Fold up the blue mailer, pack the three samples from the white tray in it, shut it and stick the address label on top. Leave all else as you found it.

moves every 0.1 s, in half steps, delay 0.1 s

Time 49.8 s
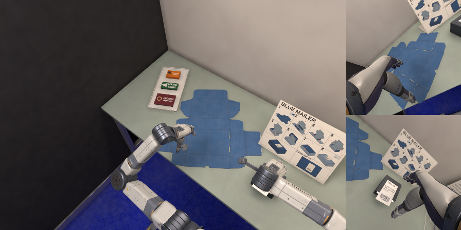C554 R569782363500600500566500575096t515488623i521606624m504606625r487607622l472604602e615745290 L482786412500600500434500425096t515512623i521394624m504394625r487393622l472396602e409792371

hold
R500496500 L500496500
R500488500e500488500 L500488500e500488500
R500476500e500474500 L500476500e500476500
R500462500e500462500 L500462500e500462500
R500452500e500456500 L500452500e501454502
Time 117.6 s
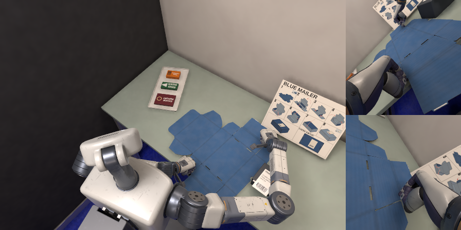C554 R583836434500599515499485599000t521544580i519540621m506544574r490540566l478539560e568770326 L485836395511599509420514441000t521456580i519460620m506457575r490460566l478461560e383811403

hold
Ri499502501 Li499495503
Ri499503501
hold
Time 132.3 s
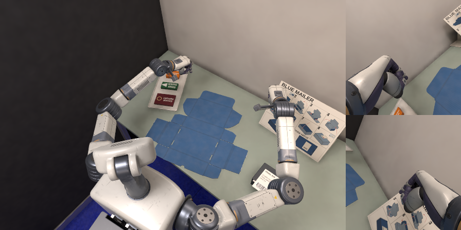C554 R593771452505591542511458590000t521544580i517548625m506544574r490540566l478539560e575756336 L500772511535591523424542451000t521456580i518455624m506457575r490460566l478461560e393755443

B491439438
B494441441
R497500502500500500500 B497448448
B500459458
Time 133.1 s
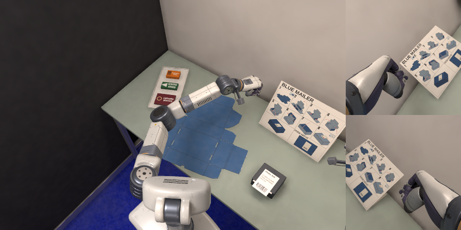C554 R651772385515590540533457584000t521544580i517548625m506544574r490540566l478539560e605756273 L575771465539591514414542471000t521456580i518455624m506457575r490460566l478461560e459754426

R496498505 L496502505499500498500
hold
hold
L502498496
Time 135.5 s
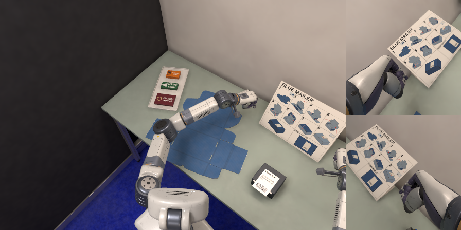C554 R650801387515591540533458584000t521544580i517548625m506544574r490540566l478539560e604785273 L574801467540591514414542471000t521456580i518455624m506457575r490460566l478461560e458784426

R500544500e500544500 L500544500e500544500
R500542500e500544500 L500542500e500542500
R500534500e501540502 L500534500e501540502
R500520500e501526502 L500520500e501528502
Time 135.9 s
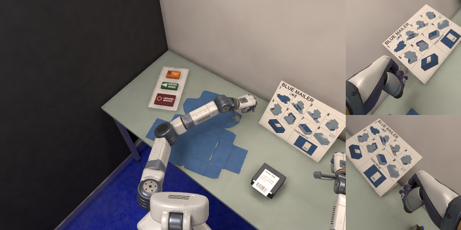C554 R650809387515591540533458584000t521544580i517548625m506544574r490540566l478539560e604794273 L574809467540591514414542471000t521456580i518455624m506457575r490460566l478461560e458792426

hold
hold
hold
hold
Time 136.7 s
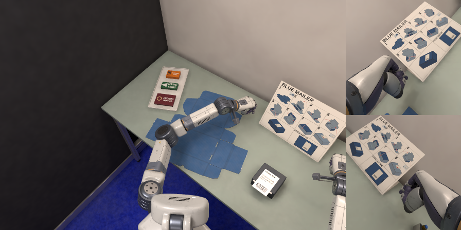C554 R650817388515591539533458585000t521544580i517548625m506544574r490540566l478539560e604799274 L573818467540591514414542471000t521456580i518455624m506457575r490460566l478461560e458797425

R510576527 L523576514
R511558531 L529558512
R513550532 L532548513
R515546533 L533542514
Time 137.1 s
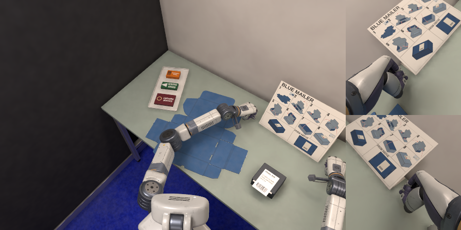C554 R652830394515591540533458585000t521544580i517548625m506544574r490540566l478539560e601803281 L579830470540591514414542471000t521456580i518455624m506457575r490460566l478461560e465802422

R515544531 L532542513
R509528518 L520528509
R503510508
Ri500499500
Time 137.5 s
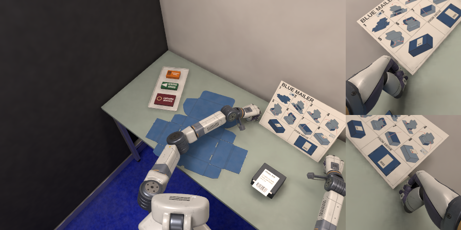C554 R654836398515591540533458585000t521544580i517548625m506544574r490540566l478539560e598804288 L583836472540591514414542471000t521456580i518455623m506457575r490460566l478461560e471803419

L499500498
hold
Ri500501500
hold
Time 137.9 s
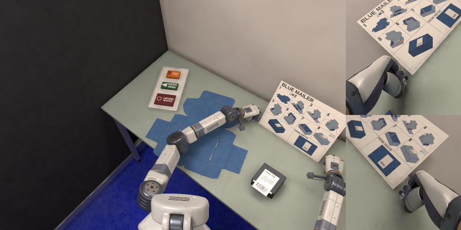C554 R654836398515591539533458584000t521544580i517547624m506544574r490540566l478539560e598804288 L583836471540591514414542471000t521456580i518455623m506457575r490460566l478461560e471803420

R496500505 L504500495
R490500511i500502501 L511500491
R485498514i500502501 L515500486
R486498511 L515500486
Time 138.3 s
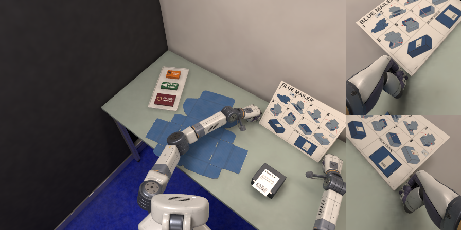C554 R653836399515591539533458585000t521544580i518547624m506544574r490540566l478539560e598804288 L584836470540591514414542471000t521456580i518455623m506457575r490460566l478461560e471803419

R489498498 L510500479
R491500479500498500500 L505500471e487498506
R490500459500496500500 L499500455499498498500i499495502
R490500447i499501500e514506436 L495498441
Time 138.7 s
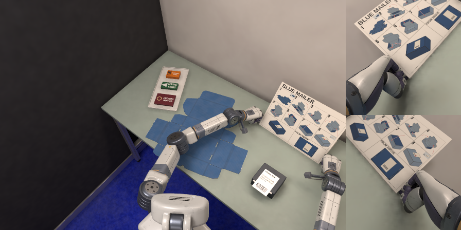C554 R651836396515591540532458585000t521544580i518547624m506544574r490540566l478539560e599805283 L585836465540591514415542470000t521456580i518455624m506457575r490460566l478461560e469803420

R491500439500496500500e515502431 L492500433500498500500i499497501
R491500439500494500500 L490500433500496500500i500497501
R491500439i500499500 L491500434
R491500439499496503500i499500500 L489500436498498501500
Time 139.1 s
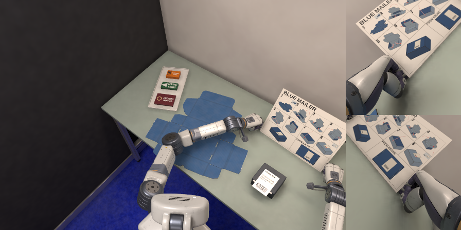C554 R649836384514590540530457586000t521544580i517548624m506544574r490540566l478539560e601806270 L583836453540590515415543468000t521456580i517452625m506457575r490460566l478461560e463807420

R493500438499496503500i500499500 L489500436498498501500
R492500441500494500500i499501500 L487500437500496500500i499498501
R497500462i499502501 L489500438500496500500
R501500483 L488500441
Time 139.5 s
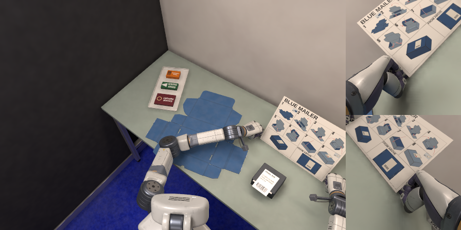C554 R648836373513591540527457586000t521544580i517548624m506544574r490540566l478539560e602806258 L581836440540590516416543466000t521456580i517451625m506457575r490460566l478461560e459813419

R506500494 L494500461i500499500
R507500493 L500500481500500500500i499500500
R506496487i499503501 L498500497i499500500
R505486478 L490498507
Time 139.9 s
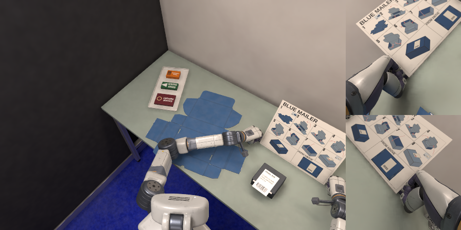C554 R649836371513591540527458586000t521544580i517547624m506544574r490540566l478539560e602806257 L579836436539590516416543465000t521456580i517451625m506457575r490460566l478461560e458814418

R488462460i499503501 L482494509i500499500
R470440446i500499500 L474486505i500499500
R457426437 L460462483i500501500
R450422442 L447438463i500501500e455478515
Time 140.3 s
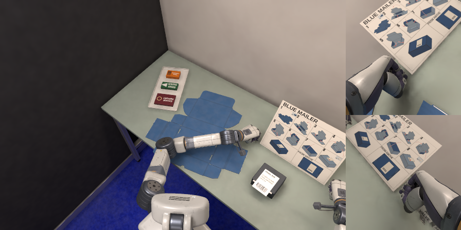C554 R645826361513590540527457586000t521544580i517548625m506544574r490540566l478539560e602801245 L574833436539590516416543466000t521456580i517451625m506457575r490460566l478461560e453813419

R443420453 L442426452i500502500e454470518
R437418462 L446422447i500501500
R435420470e497460459 L457422442
R435420473 L469420437
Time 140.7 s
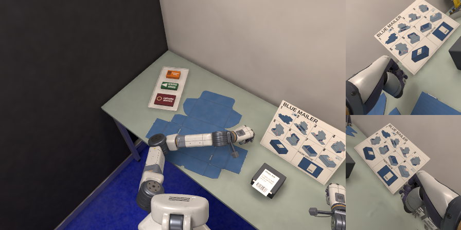C554 R633809353513590541527457586000t521544580i517548624m506544574r490540566l478539560e601794234 L564818425540590516417543466000t521456580i517453624m506457575r490460566l478461560e445808422

R433420474 L477418431
R437424477 L480418429
R459450484 L480420429
L482426435
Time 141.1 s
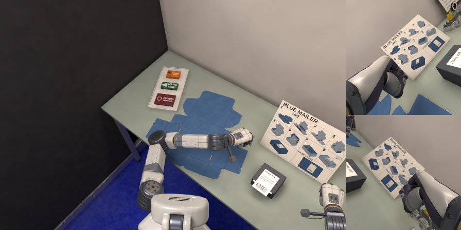C554 R621795348513590541527457586000t521544580i517548624m506544574r490540566l478539560e600788230 L559802411540590517417543466000t521456580i517453624m506457575r490460566l478461560e449803424

L490452459
hold
hold
L500500500
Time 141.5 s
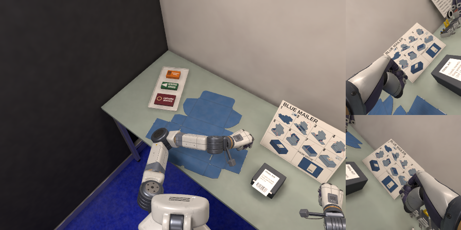C554 R621795348513591540527458586000t521544580i517548624m506544574r490540566l478539560e600788230 L558796406539591516416543465000t521456580i517453624m506457575r490460566l478461560e452800425

hold
R500498500 L500496500
R500488500e500486500 L500488500e498484501
R500474500e500472500 L500476500e498470501
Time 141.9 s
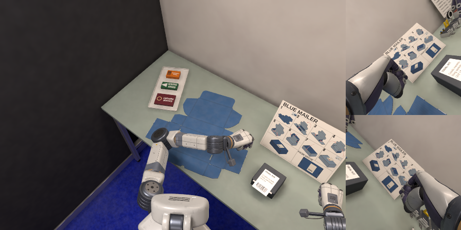C554 R621795348513591540527458586000t521544580i517548624m506544574r490540566l478539560e600788230 L558795406539591516416542466000t521456580i517453624m506457575r490460566l478461560e452800425

R500460500e500458500 L500462500e498458501
R499450498e501456502 L500452500e501454502
R500446500e502456503 L500446500e504452502
R500454500e501460502 L500454500e503456501
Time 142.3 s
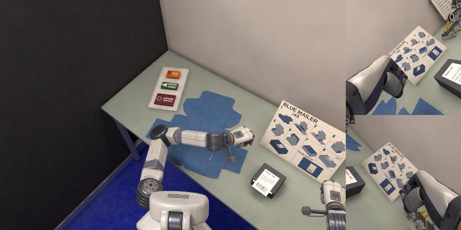C554 R621786348513591540527458586000t521544580i517548624m506544574r490540566l478539560e600781230 L558787406539591516416543466000t521456580i517453624m506457575r490460566l478461560e452793425

R500460500e500460500 L500458500e502460499
R500460500e500458500 L500458500e500458500
R500458500e500456500 L500458500e500458500
R500460500e500458500 L500462500e499460498
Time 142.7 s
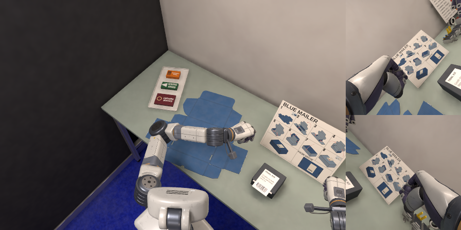C554 R621777348513591540527458586000t521544580i517548624m506544574r490540566l478539560e600771230 L558777406539591516416543466000t521456580i517453624m506457575r490460566l478461560e453782425

R500456500e500456500 L500458500e500456500
R500458500e500458500 L500456500e500456500
R500458500e500458500 L498458501e500458500
R500460500e500460500 L500460500e500460500
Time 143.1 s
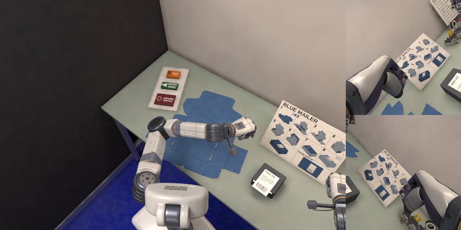C554 R621768348513591540527458586000t521544580i517548624m506544574r490540566l478539560e600762230 L558768406539591516416542466000t521456580i517453624m506457575r490460566l478461560e453773425

R500460500e500460500 L500460500e500460500
R500460500e500458500 L500460500e500458500
R500460500e500460500 L500460500e500460500
R500460500e500460500 L500462500e500460500
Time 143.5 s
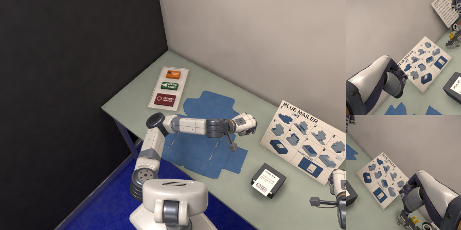C554 R621761348513591540527458586000t521544580i517548624m506544574r490540566l478539560e600756230 L558761406539591516416542466000t521456580i517453624m506457575r490460566l478461560e453767425

R500468500e499462498 L500466500e499464498
R500478500e498466497 L500476500e496470498
R500490500 L500490500
hold
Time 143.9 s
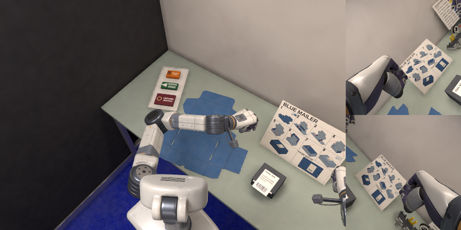C554 R621755348513591540527458586000t521544580i517548624m506544574r490540566l478539560e600748230 L558755406539591516416542465000t521456580i517453624m506457575r490460566l478461560e452760425

hold
hold
hold
hold
B500504504
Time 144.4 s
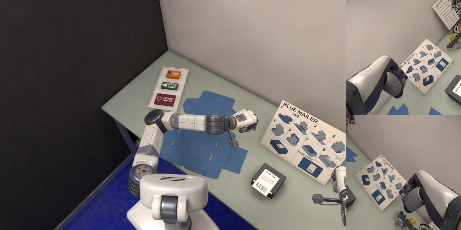C554 R621755348513591540527458586000t521544580i517548624m506544574r490540566l478539560e600748230 L558756406539591516416542466000t521456580i517453624m506457575r490460566l478461560e452760425

B499515514
B498529528
B497543542
B498554553
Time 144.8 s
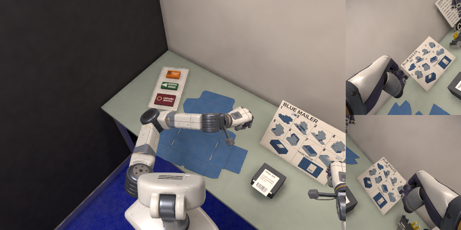C554 R616756357511590541524457587000t521544580i517548624m506544574r490540566l478539560e598748239 L551755412538591518417542463000t521456580i517453624m506457575r490460566l478461560e443760428

B500561559
B502563561
B504561559
B507555553
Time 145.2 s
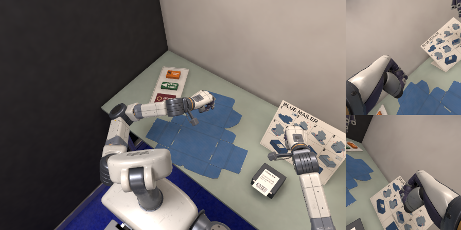C554 R584755398504591542509458590000t521544580i517548624m506544574r490540566l478539560e588748277 L510756441535591524425543449000t521456580i517453624m506457575r490460566l478461560e403760438

B508544544
B506531532
B503516517
hold
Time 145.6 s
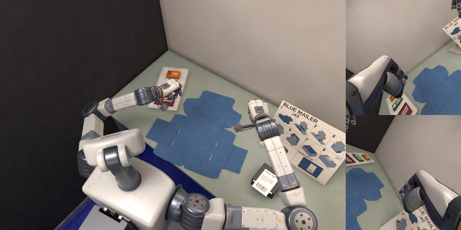C554 R554755430499591542496458591000t521544580i517548624m506544574r490540566l478539560e575748311 L475756463532590528433543439000t521456580i517453624m506457575r490460566l478461560e370760444

hold
hold
hold
hold
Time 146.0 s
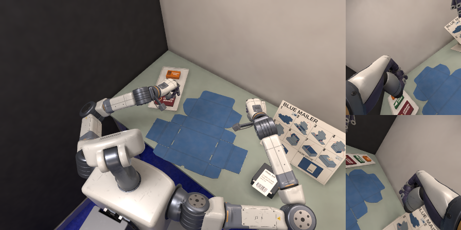C554 R556755428498591542497458590000t521544580i517548624m506544574r490540566l478539560e576748310 L477755461531591529433542440000t521456580i517453624m506457575r490460566l478461560e370760444

hold
hold
hold
hold
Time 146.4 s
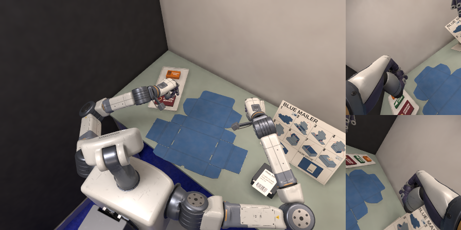C554 R555755429498591542496458591000t521544580i517548624m506544574r490540566l478539560e575748311 L476755462532591528433542439000t521456580i517453624m506457575r490460566l478461560e370760444

hold
hold
Lt500500502i499496501
Lt499501515i498482504
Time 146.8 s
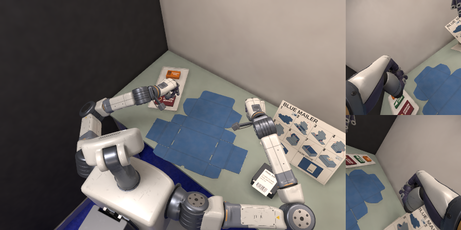C554 R555755429498591542496458591000t521544580i517548624m506544574r490540566l478539560e575748311 L476756462532591528433542439000t521456580i517453624m506457575r490460566l478461560e370760444

Lt497517537i497461504
Lt495545541i498450500
Lt496551526
Lt498538506i501476495l501500500
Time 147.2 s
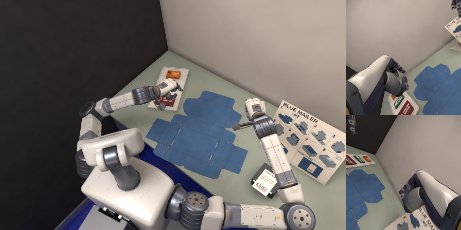C554 R555755429498591542496458591000t521544580i517548624m506544574r490540566l478539560e575748311 L476756462531591528433542439036t517484624i515411628m506457575r490460566l478461560e370760444

Lt499517498
Lt499507498i500493498
hold
hold
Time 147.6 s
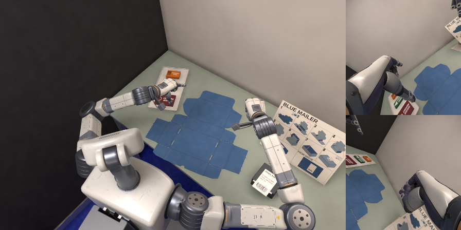C554 R555755429498591542496458591000t521544580i517548624m506544574r490540566l478539560e575748311 L476756462531591528433542439070t515511623i515397624m506457575r490460566l479461560e370760444

Rt500500503i500504501
Rt499497520i498519504
Rt496478539i497540503
Rt495455539i498548499l501500500
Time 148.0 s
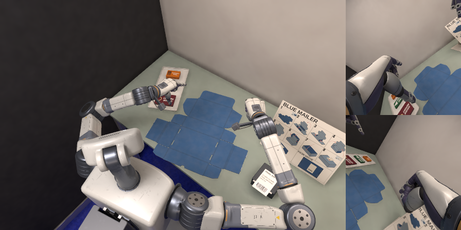C554 R555755429498591542496458591000t521544587i517554626m506544574r490540566l478539560e575748311 L476756462532591528433542439072t515512623i515395624m506457575r490460566l479461560e370760444

Rt496452522i500538495
Rt498466504
Rt499483497
hold
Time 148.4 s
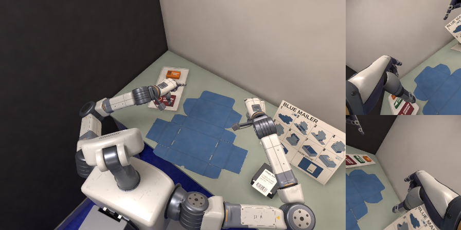C554 R555755429498591542496458591063t516495625i515602625m506544574r490540566l478539560e575748311 L476756462531591528433542439072t515512623i515395624m506457575r490460566l479461560e370760444

hold
R495538510494486499500t500503501i500498501 L491536515499514506500t500495501i500502501
R488574522490474495500t500515501i500488501 L484570530497530509500t500484501i500511502
R485598529487468494500t500515501 L478592543494538513500t500484499i500511501
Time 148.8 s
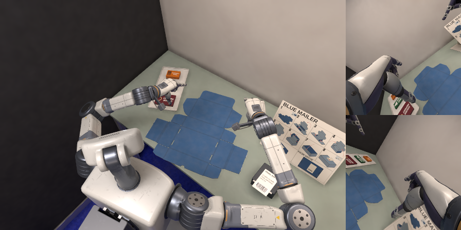C554 R554760430497592540491460591068t515490624i515602625m506544574r490540566l478539560e575750313 L475760464531591526428540443068t515509624i515396624m506457575r490460566l479461560e365761442

R484596530487466494500t500511498i500489495 L478592543494540513500t500487495i500513497
R485596529487466494500t500507493i500490488 L478592540496538512500t500489489i500511491
R486598526487466494500t501511486i501488483 L480592539496538512500t501489485i501514483
R486596526487466494500t501510485i500496492 L480592539496538512500t501491494i500507496m500500499
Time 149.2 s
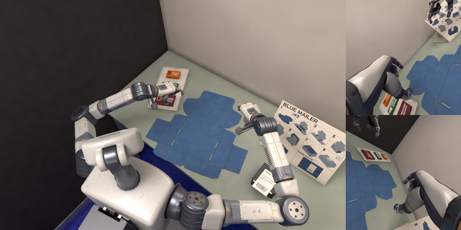C554 R551779436492595530468469590041t515507620i515583617m506544574r490540566l478539560e573757322 L471778471528595515412532464038t516489616i515416619m506457575r490460566l479461560e358763439

R484598527487466494500t500504491i500497494 L478592540496540512500t500489498i501513495m500500497r500500498l500500498
R482596528487466494500t499502498i500498499 L478592540496540512500t499499498i500501498m500500499r500500499l500500499
R482596528487466494500t500508499i501490497m500500498r500500498l501501498 L480592539497538514500t500492496i501509495m500500499r500500499l500500499
R485598524487468494500t500504499i500498499m500500499r500500499l501500499e472528563 L483596537497538514500t501485493i502514494m500500497r500500497l500500498
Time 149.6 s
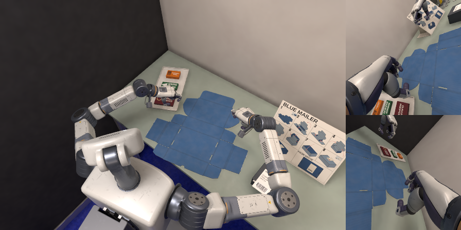C554 R548798440490598519447478582031t516515609i516577609m506544574r490540566l478539560e569765334 L467796479522597505403523488024t516480610i516426611m506457573r490460565l479461559e361766439

R485602521490472495500t501510496i502492496m500500498r500500497l500501498e472528559 L484600534496536512500t500504498i500496497m500500501r500500501l500500501
R491604515492482495500t500496498i499505499m500500501r500500501l500500501 L489608526497528509500
R492606510496490498500i499505500 L494614516500518507500m500500503
R494606506499494498500 L499616506501510504500
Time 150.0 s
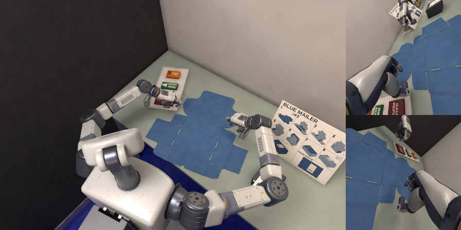C554 R545816444490599511434485573020t516522606i517572606m506544573r490540564l478539558e564770342 L464815484516599499402516507023t516479607i516426608m506457573r490460565l478461559e369770440

R495598503t500498500 L502610499e532538487
R498566501 L503574498e520524490
R500526500
R500502500 L500502500
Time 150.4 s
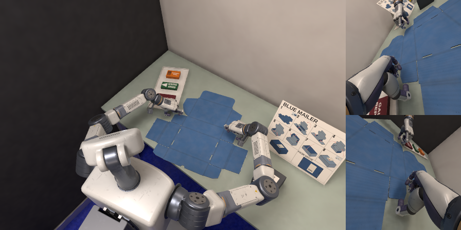C554 R545836445490599510432486572029t516516607i516578607m506544574r490540566l479539560e559778345 L464836485514599498402514512029t516484607i516422608m506457574r490460566l478461560e376778437

hold
hold
R498516501 L506516498
R497528502500502500500 L511530498
